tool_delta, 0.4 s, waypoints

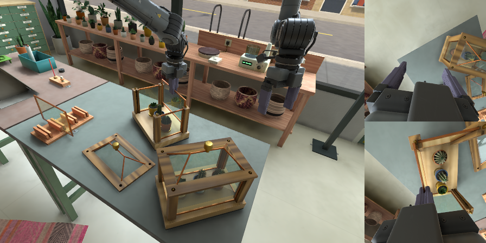R -8 418 755, 0 100 -1, -85 0 -52, 3. L 315 311 502, 6 99 -15, -93 0 -36, 94. Base. Camera 607, 5 61 79, 100 -8 0

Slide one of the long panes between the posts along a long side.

R499500532500500500497 L500500500 B500500500
